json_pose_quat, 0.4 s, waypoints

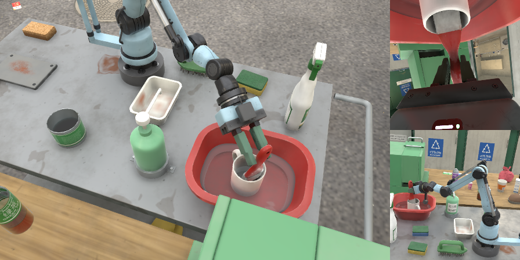R 338 461 172, 63 62 -46, -70 71 0, 26. Camera 724 454 741, -57 -20 -79, -33 94 -1
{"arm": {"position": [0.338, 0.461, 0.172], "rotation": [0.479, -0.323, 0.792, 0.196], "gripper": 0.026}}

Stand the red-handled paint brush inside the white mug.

{"arm": {"rotation": [0.477, -0.324, 0.793, 0.195], "gripper": 0.045}}
